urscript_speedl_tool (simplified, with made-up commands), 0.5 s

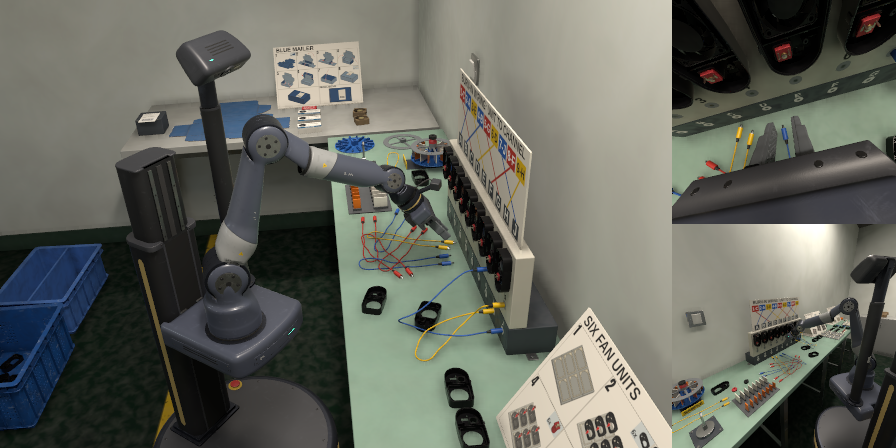R 236 836 1397, 65 76 3, 5 -1 -100, 23. Base. Camera 956, -3 49 87, 100 6 0

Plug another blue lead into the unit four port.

speedl(in_tool([-0.066, -0.030, 0.072, 0.01, 0.01, -0.01]), a=5)
rq_move(201)
set_base([0.000, 0.000, 0.000])
